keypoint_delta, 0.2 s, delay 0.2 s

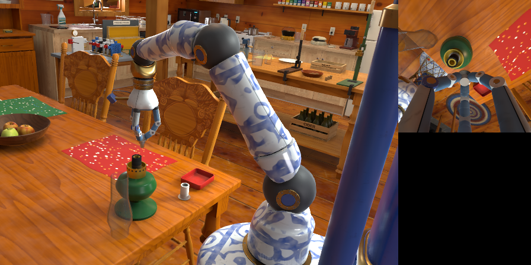R -143 409 984, 0 100 -1, 30 1 96, 14, tips 0 -16 146, 13 8 145, -12 7 145. Base. Camera 654, 3 37 93, 100 -8 0

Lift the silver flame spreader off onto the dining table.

R516576579496499520505499482t500506498i493496496m506495497 B500500500
